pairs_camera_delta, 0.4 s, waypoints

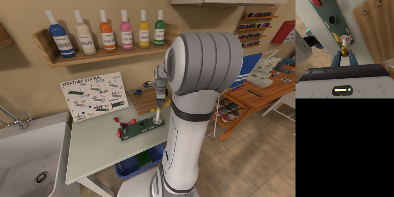R 75 37 696, 0 76 65, 1 -65 76, 24. Base. Camera 660, 0 -76 -65

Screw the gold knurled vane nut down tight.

position x=+0 y=+0 z=+0 rotation rx=+0.1 ry=+41.8 rz=+35.6 grip=-24 | base forward=+0 left=+0 turn_left=+0.0
